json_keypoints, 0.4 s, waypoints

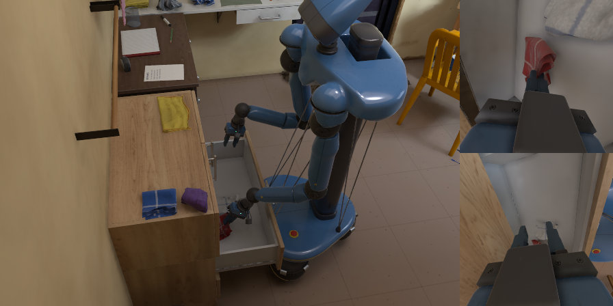R 353 -250 588, 27 0 -96, -96 -1 -27, 40. L 426 86 377, 59 0 -81, -81 0 -59, 3. Base. Camera 643 1333 2124, -13 -70 -71, -98 17 1
{"right": {"points": [320.1, -250.0, 703.6, 381.8, -249.3, 596.4, 324.1, -249.7, 580.0]}, "left": {"points": [355.3, 85.7, 473.5, 416.8, 86.3, 369.8, 435.6, 86.4, 383.6]}, "base": [0.0, 0.0, 0.000]}

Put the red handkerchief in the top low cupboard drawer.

{"right": {"points": [320.1, -250.0, 703.2, 381.7, -249.3, 596.0, 324.1, -249.7, 579.6]}, "left": {"points": [333.4, 86.4, 454.6, 384.3, 86.1, 345.5, 401.7, 86.1, 355.4]}, "base": [0.1, -0.1, 0.000]}
